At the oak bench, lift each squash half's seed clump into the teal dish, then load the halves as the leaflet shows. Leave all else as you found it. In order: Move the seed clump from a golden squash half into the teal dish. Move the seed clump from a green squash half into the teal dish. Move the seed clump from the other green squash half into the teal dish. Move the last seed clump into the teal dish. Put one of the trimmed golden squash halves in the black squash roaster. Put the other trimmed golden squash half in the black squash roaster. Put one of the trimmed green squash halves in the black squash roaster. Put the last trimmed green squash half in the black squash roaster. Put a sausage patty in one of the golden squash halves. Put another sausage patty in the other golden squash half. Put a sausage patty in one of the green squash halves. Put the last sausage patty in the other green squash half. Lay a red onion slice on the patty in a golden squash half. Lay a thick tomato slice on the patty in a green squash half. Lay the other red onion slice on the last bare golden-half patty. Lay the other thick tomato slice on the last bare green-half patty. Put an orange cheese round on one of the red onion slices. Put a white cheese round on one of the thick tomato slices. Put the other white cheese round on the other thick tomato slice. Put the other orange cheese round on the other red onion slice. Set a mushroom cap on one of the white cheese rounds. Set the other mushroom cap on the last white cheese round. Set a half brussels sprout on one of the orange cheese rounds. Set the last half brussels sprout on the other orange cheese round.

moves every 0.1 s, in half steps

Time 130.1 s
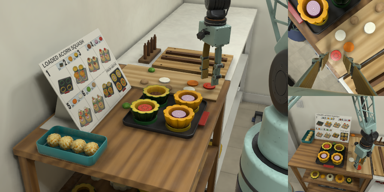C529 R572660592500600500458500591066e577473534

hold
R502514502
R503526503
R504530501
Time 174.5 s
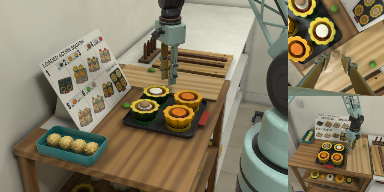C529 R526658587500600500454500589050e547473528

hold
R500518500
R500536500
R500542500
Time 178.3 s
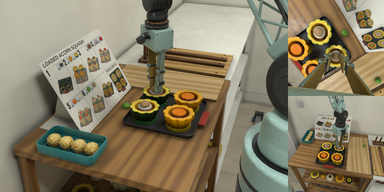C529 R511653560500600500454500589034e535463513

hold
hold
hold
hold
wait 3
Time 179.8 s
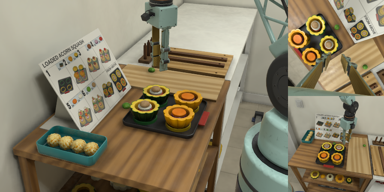C529 R516636579500600499454501589047e544458511

R510498613
R505504614
R500508611
R494512611
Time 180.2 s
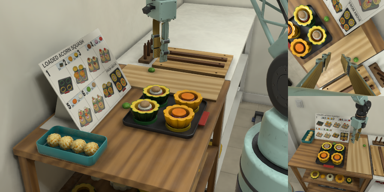C529 R517636602500600498454502589047e546468523

R487520612
R483526611
R476534605
R473542601
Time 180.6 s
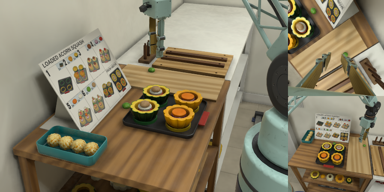C529 R513641623500600497454502589047e544483535

R473556586
R476564569
R482564543
R489556522
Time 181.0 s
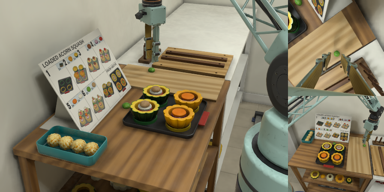C529 R509653636501600498454502589047e540501545

R494540507
R498524502
R500510500
hold
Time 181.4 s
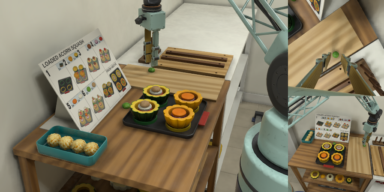C529 R508658636500600500454500589047e540503546

hold
hold
R500520498
R501538496
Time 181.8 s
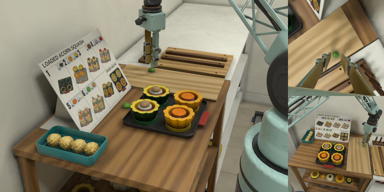C529 R509660636500600500454500589047e540504547

R500544498
R498530500
R500518500
R500512500
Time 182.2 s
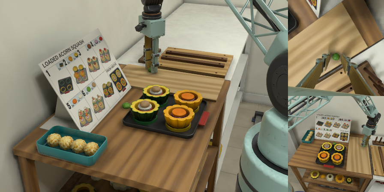C529 R508666636500600500454500589047e539508548

R500504500
hold
R500500500500500500481
R500500500
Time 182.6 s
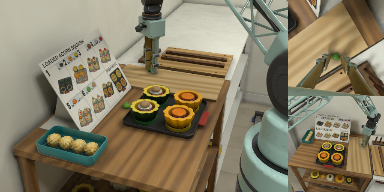C529 R508666636500600500454500589041e539508549

R500502500
hold
hold
hold
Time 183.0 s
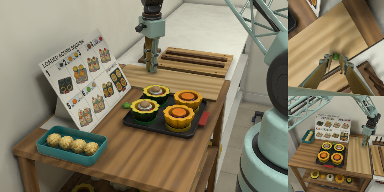C529 R508666636500600500454500589029e539508549

hold
R500500500500500500497
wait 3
R500500500500500500496
R500500500500500500509
R500500500500500500510
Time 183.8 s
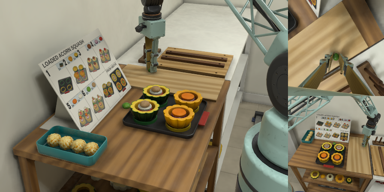C529 R508666635500600500454500589027e539508549

hold
R500500500500500500493
hold
hold
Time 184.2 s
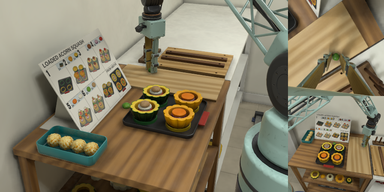C529 R508666635500600500454500589037e539508549

hold
hold
hold
hold
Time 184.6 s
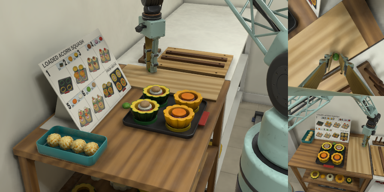C529 R508666635500600500454500589029e539508549

hold
R500486498
R502472490
R507458471
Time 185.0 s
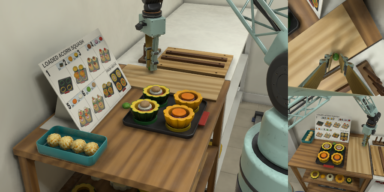C529 R509663634500600500454500589029e539506547

R510456445
R514458419
R519462398
R521470388
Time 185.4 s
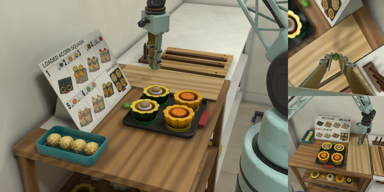C529 R512655617499600502454498589029e541489538

R521472386
R522478384
R522480384
R524484384
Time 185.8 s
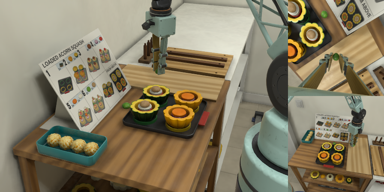C529 R516650594499600502454497589029e543473526

R524484384
R522486384
R520488384
R522490382
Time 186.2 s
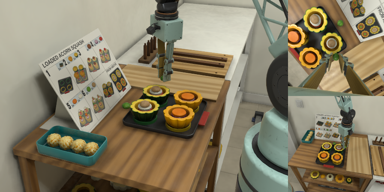C529 R521647570499600502454498589029e544461515

R524490384
R524492384
R522494384
R522496384
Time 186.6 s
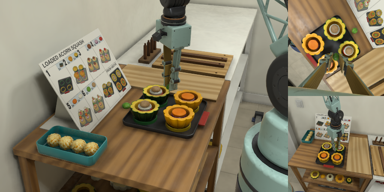C529 R526646546499600502454498589029e545453505

R522500384
R521506390
R518512402
R516520421
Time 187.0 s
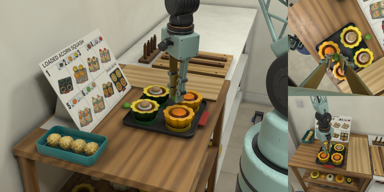C529 R530647524500600502454498589029e543448498

R514526439
R508530465
R504526482
R501520494
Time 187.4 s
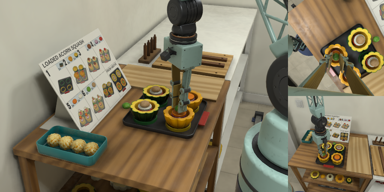C529 R531652518500600501454499589029e540451500

R500514498
hold
hold
hold
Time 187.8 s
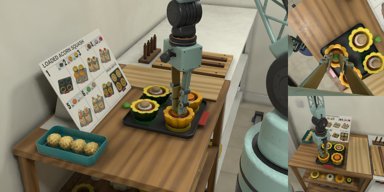C529 R531654518500600500454500589029e539452502

hold
R500500500500500500519
hold
hold
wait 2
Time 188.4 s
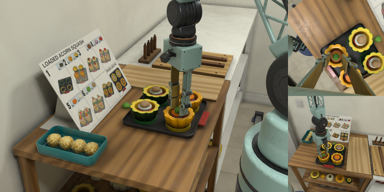C529 R531654518500600500454500589048e539452502

hold
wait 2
R500484500
R498464502
R493440505500504500500
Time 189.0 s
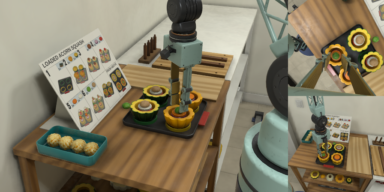C529 R531649518500600500454500589048e541449499

R483428513500508500500
R460428530500516500500
R436438547500522500500
R415464559498528500500
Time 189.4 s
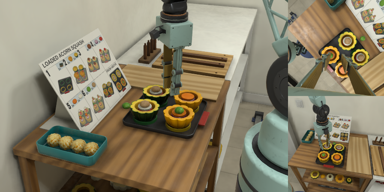C529 R521635525500600500466500594048e544441487

R407486565498532500500
R405502569500534502500
R405512569502534502500
R407522565502534502500
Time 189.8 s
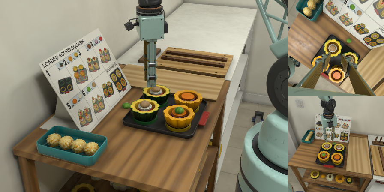C529 R503635538501600499490501599048e535446490

R410532564503534503500
R415548561503532503500
R422558556503530505500
R437574545503526505500
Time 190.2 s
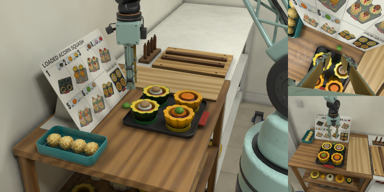C529 R486645550502600498512501599048e523458500

R456580533503522505500
R474574517
R488562508503506503500
R497540503
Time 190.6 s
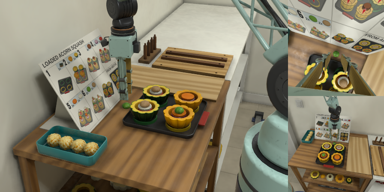C529 R481659553501600499521501598048e515470508

R500524502
R500510500
R500504498
hold
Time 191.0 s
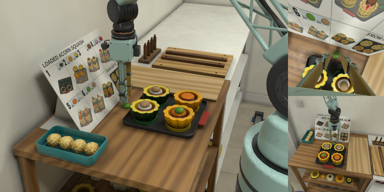C529 R481661554500600500520500598048e514472509

hold
R500520500
R498536500
R498542500
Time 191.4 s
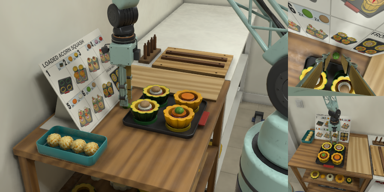C529 R481666554500600500520500598048e512475511

R500528500
R500518500
R500512500
R500506500
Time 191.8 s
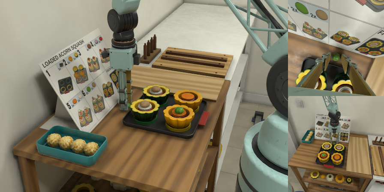C529 R481669553500600500520500598048e511478513

hold
hold
R500500500500500500480
hold
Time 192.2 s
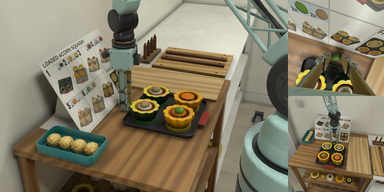C529 R481669554500600500520500598047e511478513

hold
hold
hold
hold
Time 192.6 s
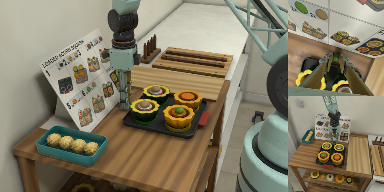C529 R481669554500600500520500598029e511478513

hold
hold
R500486500
R502472498
R504450499
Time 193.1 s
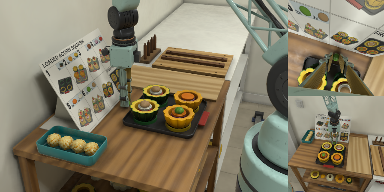C529 R481666553500600500520500598029e512476512

R513436499
R529420498
R548416496
R569426495
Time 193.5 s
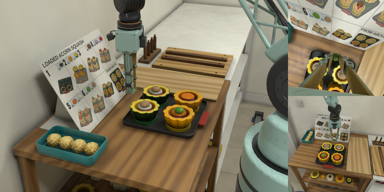C529 R488650553500600501520499598029e520464505

R586444493
R598462491
R602476492
R607488491
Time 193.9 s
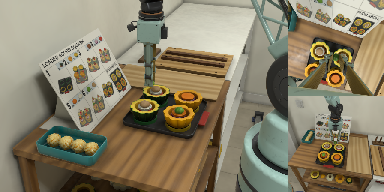C529 R508642551499600501520500598029e534454502

R608494491
R609502490
R607508491
R598518491
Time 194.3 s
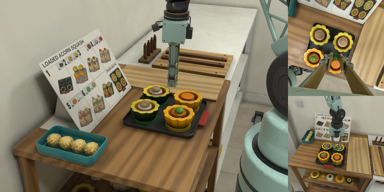C529 R530642549498600500520500598029e548450504

R588528493
R567538492
R544542496
R523538497
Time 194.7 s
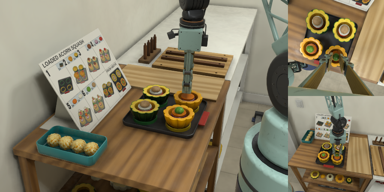C529 R542650548499600500520500598029e555453510

R510530500
R502520500
R500512502
R500504500
